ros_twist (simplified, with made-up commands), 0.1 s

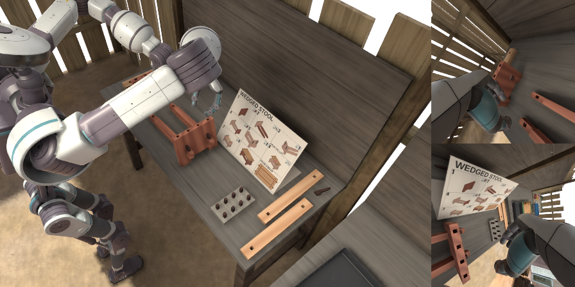R 589 -157 339, -62 -8 -78, 39 -89 -22, 43, tips 21 25 153, 30 89 155, 6 89 154. L 573 191 219, -31 0 -95, -43 -89 14, 42, tips 21 -26 153, 30 -89 154, 6 -89 154. Base. Camera 53 -945 1323, 37 48 -79, 79 -61 0

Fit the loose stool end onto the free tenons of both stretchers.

right_twist: {linear: {x: -0.020, y: 0.043, z: -0.139}, angular: {x: -0.28, y: 0.01, z: -0.65}}
right_gripper: {position: 0.042}
right_thumb: {thumb_x: 0.000, thumb_y: 0.000, thumb_z: 0.000}
right_index: {index_x: 0.000, index_y: 0.000, index_z: 0.000}
right_middle: {middle_x: -0.005, middle_y: 0.010, middle_z: 0.004}
left_twist: {linear: {x: 0.058, y: 0.222, z: 0.002}, angular: {x: -0.07, y: 0.13, z: 0.72}}
left_gripper: {position: 0.042}
left_thumb: {thumb_x: 0.000, thumb_y: 0.000, thumb_z: 0.000}
left_index: {index_x: 0.000, index_y: 0.000, index_z: 0.000}
left_middle: {middle_x: 0.000, middle_y: 0.000, middle_z: 0.000}
cmd_vel: {linear: {x: 0.000, y: 0.000}, angular: {z: 0.00}}
